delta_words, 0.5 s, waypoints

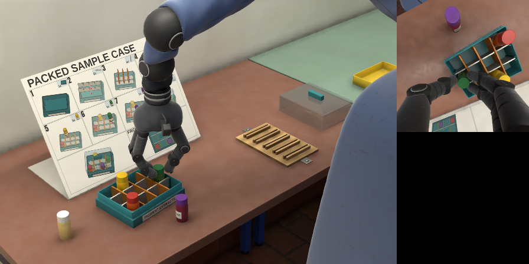R -106 847 1305, -3 100 1, -97 -2 -24, 21, tips 0 -23 176, 15 18 177, -15 23 178. Camera 916, -1 50 87, 100 2 0

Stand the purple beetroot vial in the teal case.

R right 1 up 18 near 1 open 6t500498501i500506501m500502500
